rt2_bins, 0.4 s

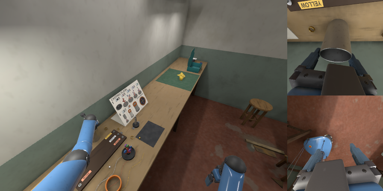R 368 -402 121, 0 0 -100, 0 -100 0, 94. L 728 437 124, 36 34 -87, -68 73 1, 94. Base. Camera 117 1 911, 80 1 -60, 2 -100 0

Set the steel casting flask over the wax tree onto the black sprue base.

0 128 128 128 128 128 128 0 128 128 128 128 128 128 109 128 128 128
